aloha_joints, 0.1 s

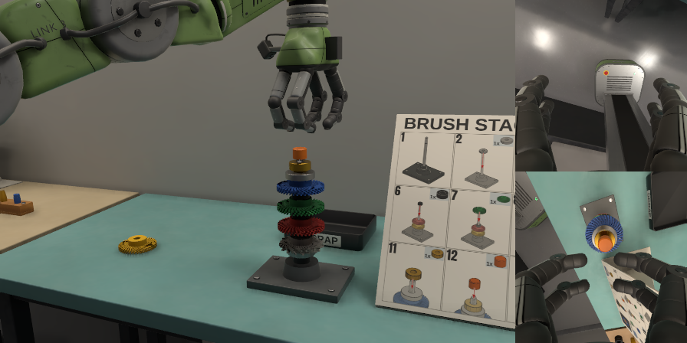R joints 41 30 66 19 116 153 108, 488 -550 251, -1 0 -100, 83 -56 0, 29, tips 18 -23 131, 18 22 131, -18 22 131, -18 -23 131. L joints -4 -62 96 84 105 165 -161, 345 180 166, 0 -1 -100, 0 -100 1, 126, tips 18 74 147, 18 -74 147, -18 -74 147, -18 74 147. Torso joints 735. Base. Camera -234 -552 360, 97 11 -23, 10 -99 -4
[-0.073, -1.077, 1.679, 1.469, 1.830, 2.881, -2.811, 1.00, 0.018, 0.074, 0.147, 0.018, -0.074, 0.147, -0.018, -0.074, 0.147, -0.018, 0.074, 0.147, 0.719, 0.518, 1.157, 0.323, 2.017, 2.669, 1.892, 0.23, 0.018, -0.023, 0.131, 0.018, 0.022, 0.131, -0.018, 0.022, 0.131, -0.018, -0.023, 0.131, 0.735, 0.000, 0.000, 0.000]

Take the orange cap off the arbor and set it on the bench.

[-0.068, -1.071, 1.679, 1.462, 1.832, 2.879, -2.814, 1.00, 0.018, 0.074, 0.147, 0.018, -0.074, 0.147, -0.018, -0.074, 0.147, -0.018, 0.074, 0.147, 0.715, 0.518, 1.157, 0.324, 2.017, 2.670, 1.895, 0.23, 0.018, -0.023, 0.131, 0.018, 0.022, 0.131, -0.018, 0.022, 0.131, -0.018, -0.022, 0.131, 0.735, 0.000, -0.001, -0.001]
